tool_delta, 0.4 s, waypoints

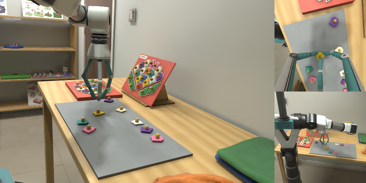R -133 272 883, 0 100 0, 96 0 -27, 23, tips 0 -18 199, 15 9 199, -15 9 199. Base. Camera 1125, 2 26 96, 100 -6 0

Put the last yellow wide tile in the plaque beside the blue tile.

R478512526500500500501t500500500i500500500m500501500 B500500500
